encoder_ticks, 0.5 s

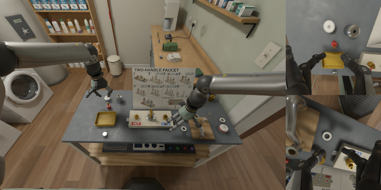R joints 102 45 -124 112 -60 -2 39, 478 -230 75, 3 5 -100, -43 90 3, 43, tips 0 -31 145, 23 103 129, 0 30 147, -23 102 129. L joints 106 30 -126 77 -65 19 -133, 626 265 142, 1 0 -100, 0 -100 0, 38, tips 0 29 145, 23 -103 129, 0 -28 147, -23 -103 129. Torso joints 762. Base. Head 1 47. Camera 135 1 687, 67 1 -74, 2 -100 0
3205,2556,641,3323,1366,2024,2494,43,0,-31,145,23,103,129,0,30,147,-23,102,129,3259,2393,614,2930,1306,2266,536,38,0,29,145,23,-103,129,0,-28,147,-23,-103,129,762,0,0,2048,2059,2587

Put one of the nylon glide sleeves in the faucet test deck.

3159,2570,637,3294,1351,2015,2063,43,0,-32,145,23,102,129,0,30,147,-23,102,129,3257,2393,614,2929,1308,2265,536,38,0,28,146,23,-103,130,0,-28,147,-23,-103,130,763,0,0,2048,2059,2587
